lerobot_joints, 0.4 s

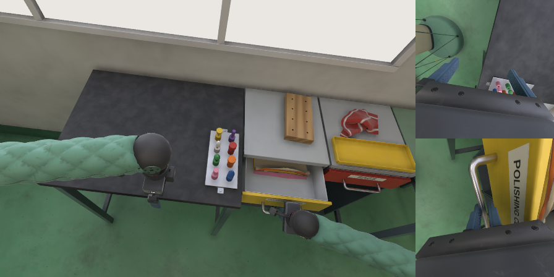R joints 62 65 -94 130 -140 69 -15, 591 -287 747, 37 0 -93, 93 -1 37, 17. L joints 99 55 -95 133 96 -89 -13, 561 185 1040, 0 0 -100, 100 -1 0, 110. Torso joints 657. Base. Camera 338 76 1709, 51 -2 -86, 8 -99 7
{"right_j1.pos": 62.4, "right_j2.pos": 65.4, "right_j3.pos": -93.9, "right_j4.pos": 129.5, "right_j5.pos": -140.2, "right_j6.pos": 68.7, "right_j7.pos": -14.6, "right_grip.pos": 15, "left_j1.pos": 99.4, "left_j2.pos": 55.1, "left_j3.pos": -94.5, "left_j4.pos": 132.7, "left_j5.pos": 95.7, "left_j6.pos": -88.5, "left_j7.pos": -13.2, "left_grip.pos": 100, "t1.pos": 657.3, "forward.pos": 0.0, "left.pos": 0.0, "turn_left.pos": 0.0}

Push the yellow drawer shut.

{"right_j1.pos": 63.0, "right_j2.pos": 63.4, "right_j3.pos": -92.6, "right_j4.pos": 125.3, "right_j5.pos": -140.0, "right_j6.pos": 67.4, "right_j7.pos": -16.5, "right_grip.pos": 14, "left_j1.pos": 99.3, "left_j2.pos": 55.1, "left_j3.pos": -94.5, "left_j4.pos": 132.7, "left_j5.pos": 95.7, "left_j6.pos": -88.5, "left_j7.pos": -13.1, "left_grip.pos": 100, "t1.pos": 657.4, "forward.pos": 0.0, "left.pos": 0.0, "turn_left.pos": 0.0}
